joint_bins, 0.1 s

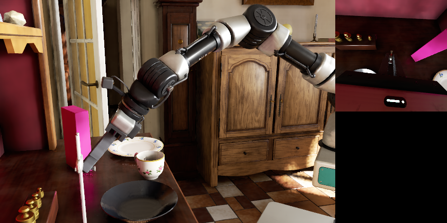R joints -24 52 44 77 105 -39 62, 549 555 76, 52 37 -77, 58 -82 0, 15. Torso joints 283. Camera 13 1019 372, 53 -82 -24, -84 -54 -1

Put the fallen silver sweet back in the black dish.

128 126 127 131 127 128 131 21 128
